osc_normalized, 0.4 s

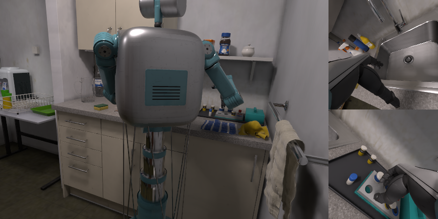R 325 -581 390, 0 0 -100, 80 -60 0, 35, tips 15 21 125, 22 71 125, 4 72 125. L 408 -39 436, 0 0 -100, -100 0 0, 96, tips 15 12 123, 21 -106 124, 4 -106 125. Base. Camera -947 229 706, 93 -27 -25, -26 -96 5

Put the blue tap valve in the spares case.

[0.224, 0.356, -0.003, 0.000, 0.000, 0.000, 0.27, 0.000, 0.000, 0.000, 0.000, 0.000, 0.000, 0.000, 0.000, 0.000, 0.000, 0.000, 0.000, 0.000, 0.000, 0.000, -1.00, 0.000, 0.000, 0.000, 0.000, 0.000, 0.000, 0.000, 0.000, 0.000, 0.000, 0.000, 0.000]
